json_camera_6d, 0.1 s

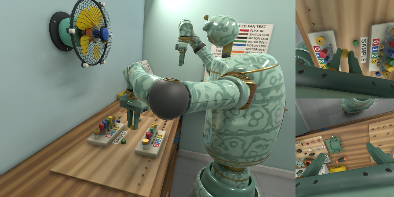R 207 -216 1090, -6 95 29, -26 27 -93, 110. L -61 109 722, -7 95 30, -81 -23 53, 20. Base. Camera 426, 6 -95 -30
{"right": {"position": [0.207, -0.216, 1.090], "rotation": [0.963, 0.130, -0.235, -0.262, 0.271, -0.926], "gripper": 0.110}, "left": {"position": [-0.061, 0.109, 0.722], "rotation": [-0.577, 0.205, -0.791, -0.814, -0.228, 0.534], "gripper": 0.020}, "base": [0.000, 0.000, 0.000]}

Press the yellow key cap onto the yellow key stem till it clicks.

{"right": {"position": [0.207, -0.216, 1.090], "rotation": [0.963, 0.131, -0.234, -0.262, 0.270, -0.926], "gripper": 0.110}, "left": {"position": [-0.020, 0.103, 0.755], "rotation": [-0.578, 0.211, -0.788, -0.814, -0.224, 0.536], "gripper": 0.000}, "base": [0.000, 0.000, 0.000]}
